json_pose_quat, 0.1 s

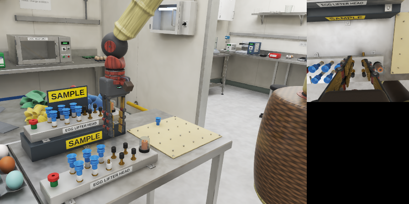R 509 432 978, -1 0 -100, 7 -100 0, 35. Base. Camera -159 793 1319, 75 -59 -31, -60 -80 5
{"arm": {"position": [0.509, 0.432, 0.978], "rotation": [0.000, -0.999, -0.036, 0.005], "gripper": 0.035}, "base": [0.000, 0.000, 0.000]}

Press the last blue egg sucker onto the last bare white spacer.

{"arm": {"position": [0.534, 0.382, 0.972], "rotation": [0.000, -0.999, -0.036, 0.006], "gripper": 0.038}}
